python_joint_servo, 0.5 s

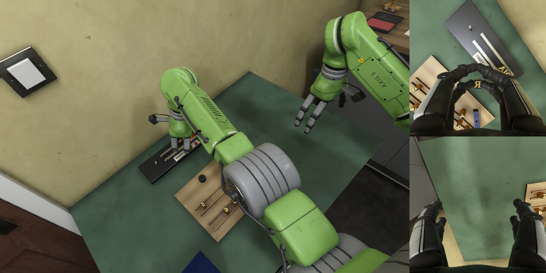R joints -2 -39 93 64 106 164 18, 421 -184 129, 0 0 -100, 0 100 0, 126, tips 18 -74 147, 18 74 147, -18 74 147, -18 -74 147. L joints -5 17 71 8 134 110 -66, 636 193 91, 12 18 -98, 82 -58 -1, 0, tips 18 3 146, 18 -7 146, -18 -13 146, -18 13 146. Torso joints 735. Base. Camera 175 308 703, 56 -25 -79, -57 -81 -16
right.servo_j([-0.041, -0.673, 1.616, 1.118, 1.846, 2.861, 0.316])
right.gripper.move(0.126)
right.move_thumb(0.018, -0.074, 0.147)
right.move_index(0.018, 0.074, 0.147)
right.move_middle(-0.018, 0.074, 0.147)
right.move_ring(-0.018, -0.074, 0.147)
left.servo_j([-0.093, 0.294, 1.244, 0.142, 2.334, 1.914, -1.152])
left.gripper.move(0.000)
left.move_thumb(0.018, 0.003, 0.146)
left.move_index(0.018, -0.007, 0.146)
left.move_middle(-0.018, -0.013, 0.146)
left.move_ring(-0.018, 0.013, 0.146)
torso.move(0.735)
base.move(0.000, 0.000, 0.000)

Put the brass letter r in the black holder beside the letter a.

right.servo_j([-0.040, -0.672, 1.616, 1.116, 1.846, 2.861, 0.315])
left.servo_j([-0.012, 0.174, 1.239, 0.264, 2.644, 1.465, -1.810])
left.move_thumb(0.018, -0.009, 0.139)
left.move_index(0.018, 0.011, 0.136)
left.move_middle(-0.018, 0.007, 0.138)
left.move_ring(-0.018, -0.007, 0.137)
